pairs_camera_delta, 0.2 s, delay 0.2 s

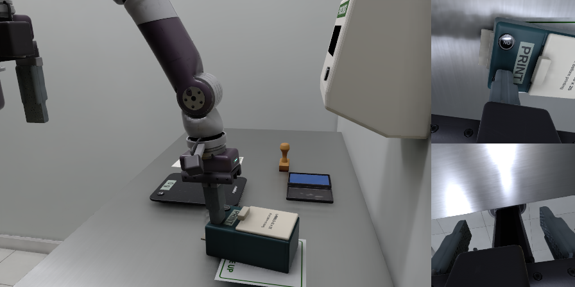R -251 -24 429, 3 95 31, -23 30 -92, 94. L 3 130 657, 13 95 29, 91 0 -41, 0. Camera 403, -3 -95 -31

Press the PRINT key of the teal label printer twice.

R: position x=+1 y=+0 z=+0 rotation rx=+0.0 ry=+0.0 rz=+0.1 | L: position x=+0 y=-7 z=-2 rotation rx=+0.0 ry=+0.0 rz=+0.1
